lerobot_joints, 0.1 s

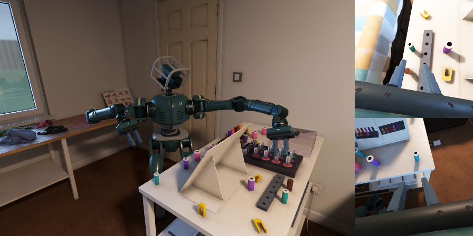R joints 91 66 -72 114 -84 68 5, 486 -204 183, 44 45 -77, 71 -70 -1, 33. L joints 107 45 -115 35 133 -60 105, 691 464 173, 61 -25 -75, -70 -61 -37, 33. Torso joints 251. Base. Camera 1443 -64 603, -95 8 -30, 9 100 -3
{"right_j1.pos": 90.9, "right_j2.pos": 65.9, "right_j3.pos": -72.1, "right_j4.pos": 114.3, "right_j5.pos": -84.4, "right_j6.pos": 67.6, "right_j7.pos": 4.7, "right_grip.pos": 30, "left_j1.pos": 107.3, "left_j2.pos": 44.7, "left_j3.pos": -114.7, "left_j4.pos": 34.6, "left_j5.pos": 132.6, "left_j6.pos": -59.9, "left_j7.pos": 105.3, "left_grip.pos": 30, "t1.pos": 250.9, "forward.pos": 0.0, "left.pos": 0.0, "turn_left.pos": 0.0}

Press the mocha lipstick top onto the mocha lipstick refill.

{"right_j1.pos": 90.9, "right_j2.pos": 65.9, "right_j3.pos": -72.1, "right_j4.pos": 114.3, "right_j5.pos": -84.5, "right_j6.pos": 67.6, "right_j7.pos": 4.7, "right_grip.pos": 30, "left_j1.pos": 106.2, "left_j2.pos": 44.7, "left_j3.pos": -116.0, "left_j4.pos": 35.3, "left_j5.pos": 131.4, "left_j6.pos": -54.0, "left_j7.pos": 121.0, "left_grip.pos": 30, "t1.pos": 250.9, "forward.pos": 0.0, "left.pos": 0.0, "turn_left.pos": 0.0}
